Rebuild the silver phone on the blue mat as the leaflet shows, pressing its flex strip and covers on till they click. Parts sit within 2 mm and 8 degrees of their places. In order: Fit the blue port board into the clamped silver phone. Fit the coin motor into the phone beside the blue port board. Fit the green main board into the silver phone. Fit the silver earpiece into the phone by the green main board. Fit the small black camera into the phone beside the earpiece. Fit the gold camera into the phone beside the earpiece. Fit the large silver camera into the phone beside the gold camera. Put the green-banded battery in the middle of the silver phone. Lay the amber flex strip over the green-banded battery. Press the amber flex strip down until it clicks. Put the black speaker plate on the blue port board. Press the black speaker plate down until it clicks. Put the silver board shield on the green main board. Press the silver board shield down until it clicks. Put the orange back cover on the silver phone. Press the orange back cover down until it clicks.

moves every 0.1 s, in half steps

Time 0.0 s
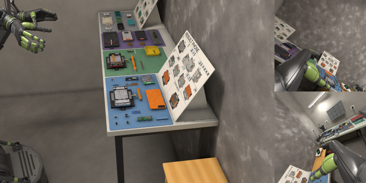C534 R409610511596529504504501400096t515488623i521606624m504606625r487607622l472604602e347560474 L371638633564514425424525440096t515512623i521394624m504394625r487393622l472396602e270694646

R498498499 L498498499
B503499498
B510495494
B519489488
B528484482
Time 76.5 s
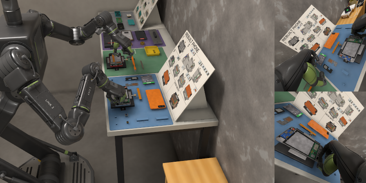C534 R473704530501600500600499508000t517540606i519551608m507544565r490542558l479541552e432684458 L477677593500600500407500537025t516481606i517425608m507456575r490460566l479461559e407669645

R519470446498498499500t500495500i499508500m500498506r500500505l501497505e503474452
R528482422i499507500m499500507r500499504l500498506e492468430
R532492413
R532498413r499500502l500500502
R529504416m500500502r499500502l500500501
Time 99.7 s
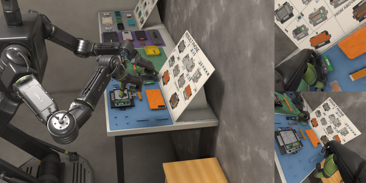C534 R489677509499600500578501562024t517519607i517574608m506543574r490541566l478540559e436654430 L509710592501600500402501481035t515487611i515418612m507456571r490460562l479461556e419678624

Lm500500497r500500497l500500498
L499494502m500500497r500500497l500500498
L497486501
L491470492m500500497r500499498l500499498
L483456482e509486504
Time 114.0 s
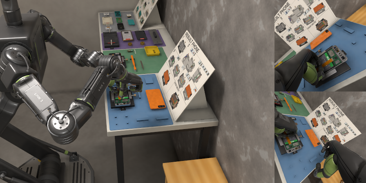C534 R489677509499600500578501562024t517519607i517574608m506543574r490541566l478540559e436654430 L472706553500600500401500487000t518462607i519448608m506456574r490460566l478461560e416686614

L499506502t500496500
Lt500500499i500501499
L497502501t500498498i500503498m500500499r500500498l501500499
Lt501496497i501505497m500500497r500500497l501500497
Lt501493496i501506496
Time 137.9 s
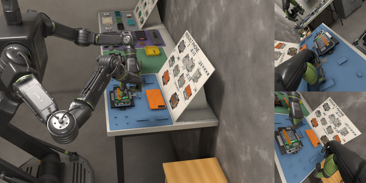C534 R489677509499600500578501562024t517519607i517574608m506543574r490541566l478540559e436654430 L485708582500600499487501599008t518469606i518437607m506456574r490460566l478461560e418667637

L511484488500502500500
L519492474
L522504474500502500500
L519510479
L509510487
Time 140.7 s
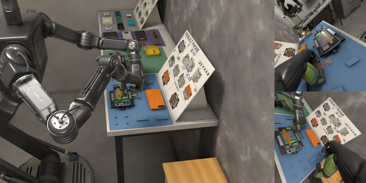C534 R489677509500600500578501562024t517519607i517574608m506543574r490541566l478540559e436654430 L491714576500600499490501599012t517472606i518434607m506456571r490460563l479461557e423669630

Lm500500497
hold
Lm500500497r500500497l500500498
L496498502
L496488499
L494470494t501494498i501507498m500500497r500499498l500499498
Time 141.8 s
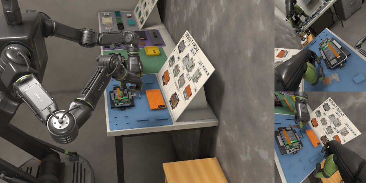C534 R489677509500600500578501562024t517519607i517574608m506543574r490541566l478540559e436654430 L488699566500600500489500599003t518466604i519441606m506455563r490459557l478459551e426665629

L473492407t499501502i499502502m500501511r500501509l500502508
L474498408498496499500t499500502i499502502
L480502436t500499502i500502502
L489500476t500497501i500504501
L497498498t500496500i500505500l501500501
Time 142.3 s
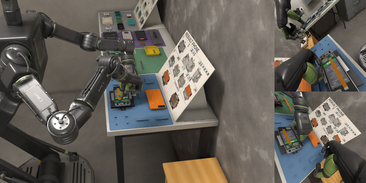C534 R489677509499600500578500562024t517519607i517574608m506543574r490541566l478540559e436654430 L483699547500600499487501599000t518464606i519444608m506457574r490460566l478461559e429667621

L498498503499500502500t500496500i501505500
hold
L499498502t500497500
Lt500496500
L498486503500498500500
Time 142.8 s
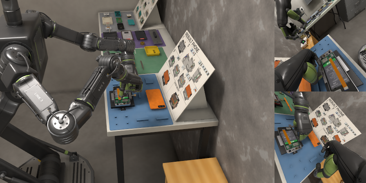C534 R489677509499600500578500562024t517519607i517574608m506543574r490541566l478540559e436654430 L483699547499600499487501599000t517460607i519448609m506457574r490460566l479461560e429667621

L496464509500496500500t500498498i500503498r500500499l500500499
L494438516500492500500m500500497r500500497l500500498
L494414520500488500500l500500497
L495408526500484500500t501498499m500500497r500500497
L494420537500478500500m500500497r500499498l500499498
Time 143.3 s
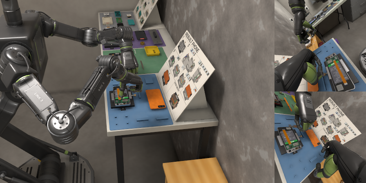C534 R489677509499600500578500562024t517519607i517574608m506543574r490541566l478540559e436654430 L482681551500600499477501597000t517460606i519449608m507456571r490460563l479461557e431661626

L492444545500474500500r500499498
L493472550500468500500r500499498l500499498
L492492555500464500500m500500499
L491502557500464500500
L491504557500464500500t500498499
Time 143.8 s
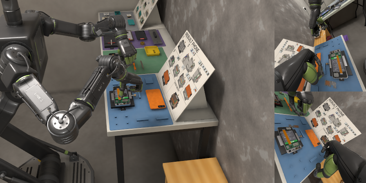C534 R489677509499600500578501562024t517519607i517574608m506543574r490541566l478540559e436654430 L480675565500600499449501586000t518460606i519449608m507456569r490459561l478460555e424659637

L491504557500464500500
L490504558502464501500
L490504558502462501500
L491504557500462500500
L491502557500464500500
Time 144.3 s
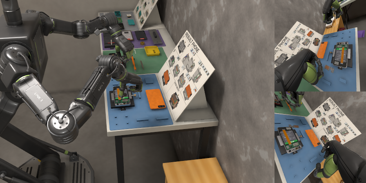C534 R489677509499600500578501562024t517519607i517574608m506543574r490541566l478540559e436654430 L478676581500600499422500562000t517460606i519449608m507456568r490459561l478460555e414659647

L492502555502466501500i500501499
L492504548502470501500t500499499
L494502537500476500500
L496500524500484500500i501502499
L497500512500492500500
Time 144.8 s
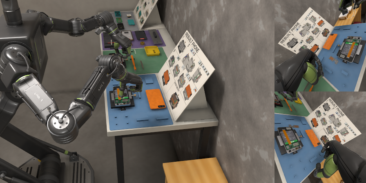C534 R489677509499600500578501562024t517519607i517574608m506543574r490541566l478540559e436654430 L477677592500600500408500540000t517461606i519449608m507456568r490459561l478460555e406659653

L497498505501496498500
L498498503
hold
hold
hold
L501496496500506500500i500500499
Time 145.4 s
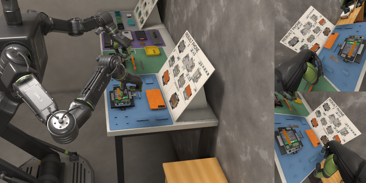C534 R489677509499600500578501562024t517519607i517574608m506543574r490541566l478540559e436654430 L477677593500600500408500538000t517461606i520449608m507456568r490459561l478460555e406659653

L504496493500512500500t500505500i499494500m500500502r500500502l501500502
L508496491500522500500t500511502i498486501m500500505r500501505l501501504
L509496487500530500500t500514502i498484501m500500506
L513498484500534500500i498488500r500501503
L514496483500534500500t500505499i499495499l500500502
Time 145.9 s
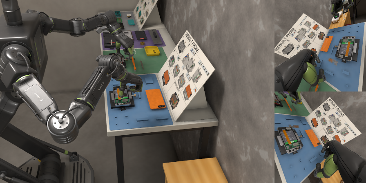C534 R489677509500600500578501562024t517519607i517574608m506543574r490541566l478540559e436654430 L480677590500600500419500558014t517473608i518433608m507456574r490460565l479461559e409658651

L513496484500534500500r500500501l500500501
L513496484500534500500t500500499
L513496484500534500500
L513496484498536499500
L513496484498534499500
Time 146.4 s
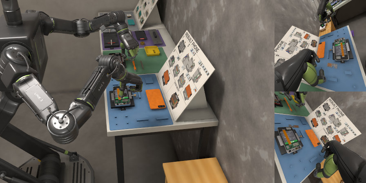C534 R489677509500600500578501562024t517519607i517574608m506543574r490541566l478540559e436654430 L484676586500600500442500582015t517474606i517432607m507456575r490460566l479461560e416657647

L512498486500534500500
L510498485500536500500
L509500487500534500500
L511502488500534500500
L509506489500534500500
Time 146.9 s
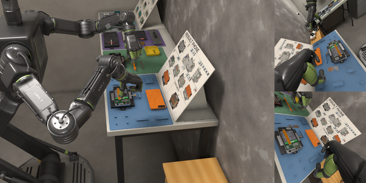C534 R489677509500600500578501562024t517519607i517574608m506543574r490541566l478540559e436654430 L488677582499600499472500596015t517474606i517432607m507456575r490460566l479461560e424656640

L512522486500530500500
L513544484500526500500
L511570488500520500500
L507588493500514500500
L503592495501512498500
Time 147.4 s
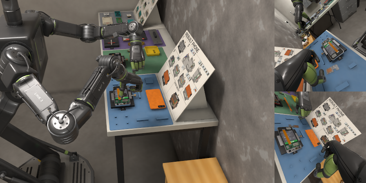C534 R489677509499600500578501562024t517519607i517574608m506543574r490541566l478540559e436654430 L491692579498600499495501600015t517474606i517432607m507456575r490460566l479461560e427660632

L502586497501510498500
L501568498500508500500
L499546497
L498522499499502497500
L499508502
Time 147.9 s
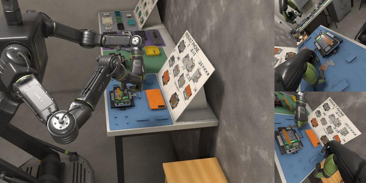C534 R489677509499600500578501562024t517519607i517574608m506543574r490541566l478540559e436654430 L492708578499600499501501600015t517474606i517432607m507456575r490460566l479461560e427666628

L499500502500500500500
hold
hold
hold
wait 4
L498510499500502500500
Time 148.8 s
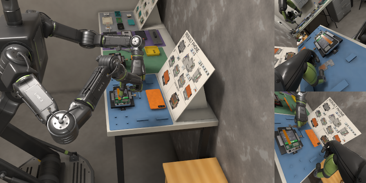C534 R489677509499600500578501562024t517519607i517574608m506543574r490541566l478540559e436654430 L492709578499600499501501600015t517474606i517432607m507456575r490460566l479461560e427666628

L498520499499504497500
L498520499e501502498
L497516501
L497512501
L497512501
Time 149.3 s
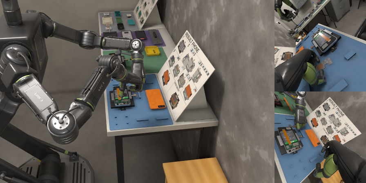C534 R489677509499600500578501562024t517519607i517574608m506543574r490541566l478540559e436654430 L492714578500600499503501600015t517474606i517432607m507456575r490460566l479461560e426667627

L497508501
hold
hold
Lt500495501i500504501
hold
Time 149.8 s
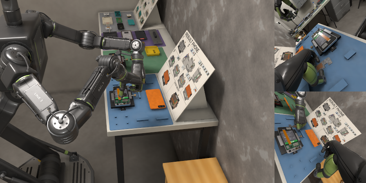C534 R489677509500600500578501562024t517519607i517574608m506543574r490541566l478540559e436654430 L492714578500600499503501600013t517473606i517434607m507456575r490460566l479461560e426667627

Li500504501
L497508501t500501500i500501500
Lt500499499i500502499m500500499r500500499l500500499
Lt501496498i501505498m500500497r500500497l500500497
Lt501494498l501500497
Lm500500497r500500497
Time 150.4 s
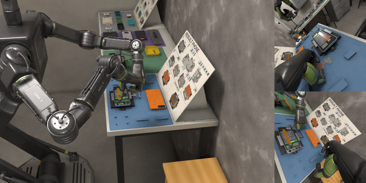C534 R489677509499600500578501562024t517519607i517574608m506543574r490541566l478540559e436654430 L492714578500600499503501600012t518472606i518434607m507456572r490460564l479461557e426667627

Lt500494498i501506498m500500497r500500497l501499497
Lm500500497
Lm500500497r500500497
L497506501m500500497r500500497l500500498
L497498501
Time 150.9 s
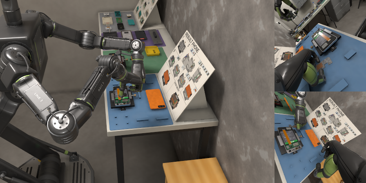C534 R489677509500600500578500562024t517519607i517574608m506543574r490541566l478540559e436654430 L492714578500600499503501600012t518472606i518434607m507456567r490460559l479460554e427667627

L497486501m500500497r500499497l500500498
L497468501
L496452495m500500497l500499499
L487454469500496500500
L480464443500492500500m500499498r499499499l500499499
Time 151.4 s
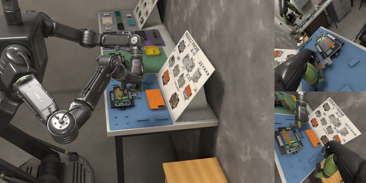C534 R489677509500600500578501562024t517519607i517574608m506543574r490541566l478540559e436654430 L490705573500600499501501600012t518472606i518434607m507456564r490459557l479459552e427665628

L476478424499490502500
L474486416499490502500
L472490412500490500500r500498499l500499499
L471490413500488500500
L472492416498488499500
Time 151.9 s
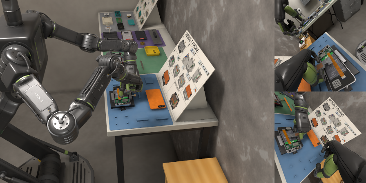C534 R489677509499600500578501562024t517519607i517574608m506543574r490541566l478540559e436654430 L484702549499600499490501600013t518472606i518434607m507455563r490457556l478458551e428668622

L476494424498490499500
L482506445
L488518468500498500500
L493516486
L495506497
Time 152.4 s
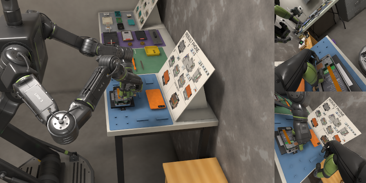C534 R489677509499600500578501562024t517519607i517574608m506543574r490541566l478540559e436654430 L481705538499600499487500599013t518472606i518434607m507455563r490457556l478458550e429671615

L497500501498500499500
hold
hold
L498502503
L498506503
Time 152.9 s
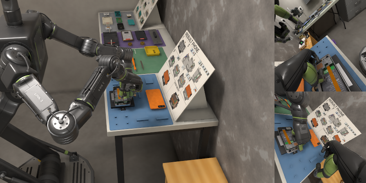C534 R489677509499600500578500562024t517519607i517574608m506543574r490541566l478540559e436654430 L480706538499600499487501599013t518472606i518434607m507455563r490457556l478458550e429672615

L498506503
L496504502t500496498i501505498e502496504
Lt500499500i500502500
L499498502t500501500i500499500
Lt500503500i500498500
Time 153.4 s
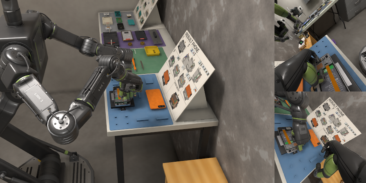C534 R489677509499600500578501562024t517519607i517574608m506543574r490541566l478540559e436654430 L480707538499600499487501599013t517473606i518434607m507455563r490457556l478458550e429672616

hold
Lm500501504r500501502l500501501
L497496501m500501506r500502506l501502505
L497490501i499499500m500500507r500501505l500502504
L497484501501496498500t499505500i499493500m500500506r500503505l501502506
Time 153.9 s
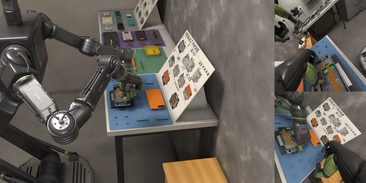C534 R489677509499600500578501562024t517519607i517574608m506543574r490541566l478540559e436654430 L480706538500600499486501599016t517475606i517432608m507456569r490459561l478460555e429671616

L499488502500480500500m499500505r500502504l500500503
L498494503500462500500i499495500l500500503
L498498503500442500500m500500502r500500502l500500502
L497498501500426500500t500501500r500500502
L497498501500416500500m500500501
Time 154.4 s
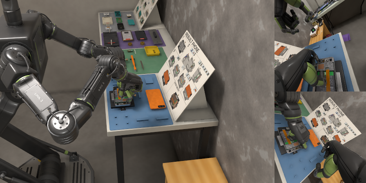C534 R489677509499600500578501562024t517519607i517574608m506543574r490541566l478540559e436654430 L480705539500600500440500580024t517480606i516426608m506456574r490461565l478461559e425675618

L497498501499412502500r500499501l501500501
L497498501499414502500r500499501
L498498499500418500500
L499498502500430500500
L497498501502444501500
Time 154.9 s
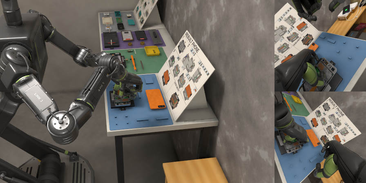C534 R489677509499600500578501562024t517519607i517574608m506543574r490541566l478540559e436654430 L480705538500600499402500519025t517481606i516426608m506456574r490460566l479461559e421683608

L497498501502458501500
L496500502502472501500
L486502503503488499500
L476502503502496497500
L482504502501500498500
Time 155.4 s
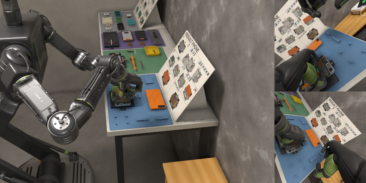C534 R489677509499600500578501562024t517519607i517574608m506543574r490541566l478540559e436654430 L477705539501600500400501501025t517481606i516426608m506456574r490460566l479461559e420685603

L492506502
L497506501
L499506502
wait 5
Li500499501
hold
L497504501
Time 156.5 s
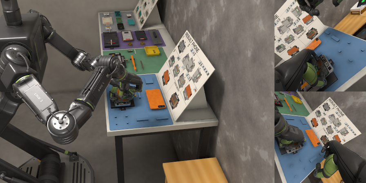C534 R489677509499600500578501562024t517519607i517574608m506543574r490541566l478540559e436654430 L477706539501600500400501501025t517481606i517426607m506456574r490460566l479461559e419686603

L497508501
L496514502
L498520503t500500501
L498524503
L499524502i499499502
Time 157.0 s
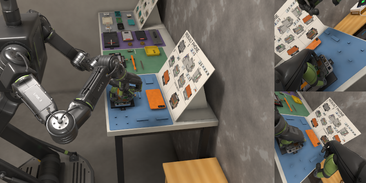C534 R488677509500600500578500562024t517519607i517574608m506543574r490541566l478540559e436654430 L477707538501600500400501501024t516480606i516426607m506456574r490460566l479461559e419686603

L499522502
L499514502
L499508502
L498504503
L498502503500498500500
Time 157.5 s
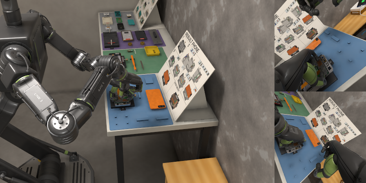C534 R489677509499600500578501562024t517519607i517574608m506543574r490541566l478540559e436654430 L477707538501600500400501501024t516480607i516426608m506456574r490460566l479461559e419686603

L498502503500492500500t501500501
L496502502502486501500
L496502502502484501500i499498502
L496502502500484500500
L498502503500490500500i500498501
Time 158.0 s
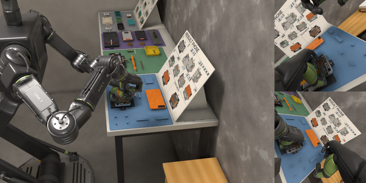C534 R489677509499600500578500562024t517519607i517574608m506543574r490541566l478540559e436654430 L477706538501600500401501489024t517480607i516426608m506456574r490460566l479461559e419687600

Lt501500500
hold
Lt500501499
Lt500501499
Li499498500
hold
Lt499500500
Ri500501500 Li499498501
Rt500498504i500504506m500500505
Rt502490513i501515515m499507525
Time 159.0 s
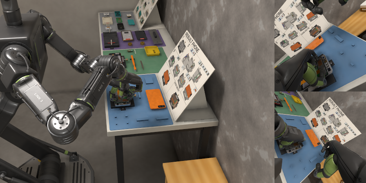C534 R489677509500600500578500562027t517518609i516577611m506543577r490541566l478540559e437654430 L477707538501600500401501488025t516481606i516425607m506456574r490460566l479461559e419687599

Rt501479517i503525517m499525544
Rt498472512i504523510m500557544
Rt499479504i506515501
Rt498490500i505506499m501539508
Rt499496499m501517500
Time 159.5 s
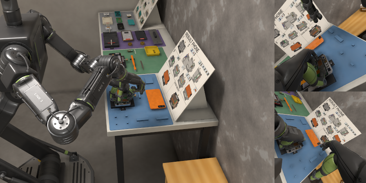C534 R489677509499600500578501562096t516489623i523605624m506601626r490541566l478540559e436654430 L477707538501600500401501488025t516481606i516425607m506456574r490460566l479461559e419687599

hold
hold
R509496518500506500500t500508501i500496501m500496499 L498494503
R523494537500512500500i500495501 L498486503
R538492554500520500500i500494501m500496500 L500468507i499500500
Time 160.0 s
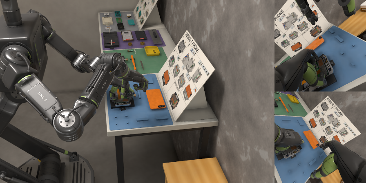C534 R493677514499600500582501557091t515495624i524601625m506602625r490541566l478540559e440655434 L477705539500600501401500488026t516481606i516424609m506456574r490460566l479461559e419687599

R548490568500526500500i500495500m500494500 L499450509500502500500i500501499
R553488576500530500500t500504501i500498501m500497501 L498428513500504500500i500502499e530470506
R554488577498530499500t500508501i500498500m500496500r500500497l501500498 L498408518500506500500e549446521
R554488577499530497500t499500500r500499500l501499501 L497400522500506500500e562424534
R553494576501528498500t500497499 L498404528500506500500e558414546
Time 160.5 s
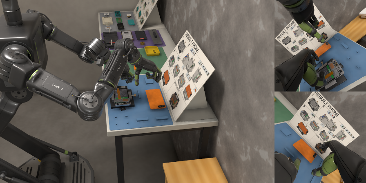C534 R508674535499600500595501532081t515500625i524596626m506597625r490540565l479539559e454654459 L477683543501600501400501492025t516481606i516426608m506456574r490460566l479461559e430675603

R547514570500526500500t500495499r500500502 L498424549499514502500e537418575
R541536558499522497500 L497450573499520502500e508434604
R527564539499516497500 L497478592499524502500e476462616
R513584523501510498500 L498496600500526500500e450486611
R508590513501506498500 L498506600500528500500e434496603
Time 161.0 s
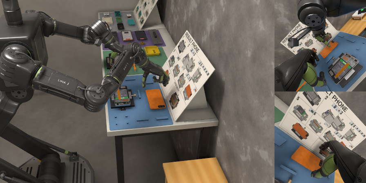C534 R516690547499600500599501517085t515497624i524597626m506597625r490540566l479539560e456657476 L477675566500600500401500513025t516481606i516426608m506456574r490460566l479461559e429661630

R508582510500504500500 L499508598500528500500
R504564508500502500500 L501506597500526500500e427496581
R504544505501502498500 L500506594500524500500e430498566
R502524501 L499504577500520500500
R498508499 L499502555500516500500
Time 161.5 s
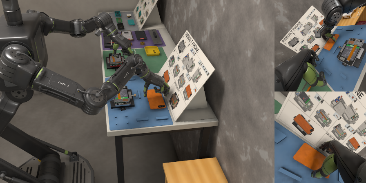C534 R518704549500600500599500515085t515497624i524597626m506597625r490540566l479539560e453663479 L477677590500600500406500535025t516481606i516426608m506456574r490460566l479461559e409659650

L499500531
L498500513502504501500
R498498499
L498498499500500500500
L498498499
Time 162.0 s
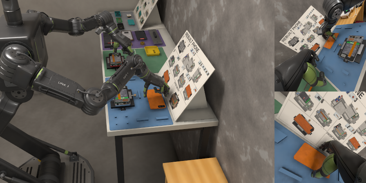C534 R518704549500600500599500515085t515497624i524597626m506597625r490540566l479539560e453664479 L477677593500600500408500538025t516481606i516426608m506456574r490460566l479461559e406658653

hold
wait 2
R499498497 L498498496
L499498494
R498496496
hold
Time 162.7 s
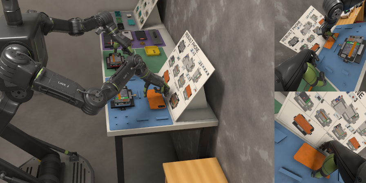C534 R518704549500600500599500515085t515497624i524597626m506597625r490540566l479539560e453664479 L477677593500600500408500538025t516481606i516426608m506456574r490460566l479461559e406658653

hold
hold
R499510497
R499522497498502499500
R498522499
R498516499
